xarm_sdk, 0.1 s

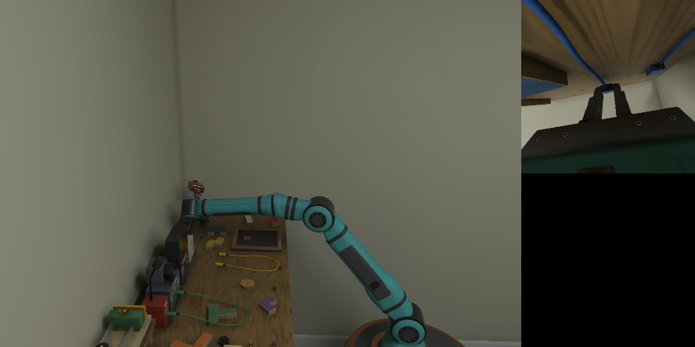R 956 -400 912, -9 -79 -60, 99 -11 0, 20. Camera 694 1312 1731, -1 -95 -32, -100 1 2
arm.set_servo_cartesian([955.5, -399.7, 911.9, -179.7, 53.1, 84.2])
arm.set_gripper_position(154)

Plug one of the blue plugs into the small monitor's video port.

arm.set_servo_cartesian([960.0, -400.9, 961.9, -180.2, 57.0, 87.3])
arm.set_gripper_position(0)
